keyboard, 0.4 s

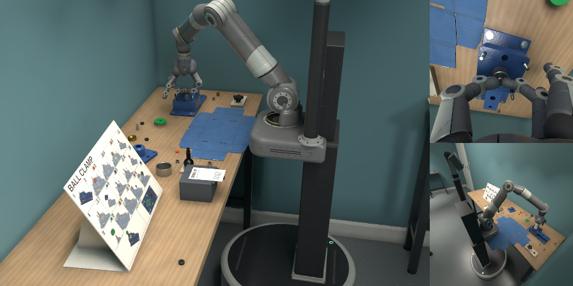R -144 867 2224, 0 100 7, -100 0 2, 4, tips 0 -16 158, 30 95 176, 0 11 161, -30 95 177. Base. Camera 953, 0 45 89, 100 1 0

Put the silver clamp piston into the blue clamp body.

> d1 f13 x4
